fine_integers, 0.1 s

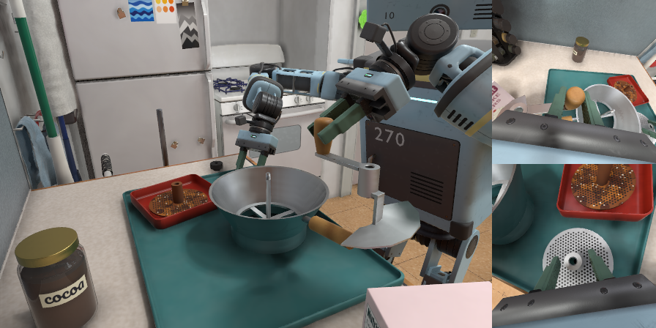R 431 -263 48, 51 20 -84, 36 -93 0, 53. L 541 116 283, 77 -28 -58, -35 -94 -1, 29. Base. Camera 924 477 439, -51 -77 -37, -83 56 -3
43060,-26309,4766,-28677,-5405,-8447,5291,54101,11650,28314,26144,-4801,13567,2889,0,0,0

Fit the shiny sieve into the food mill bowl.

43032,-26322,4792,-28681,-5397,-8441,1292,54066,11662,28350,26167,-4828,13583,24,-2,-9,0
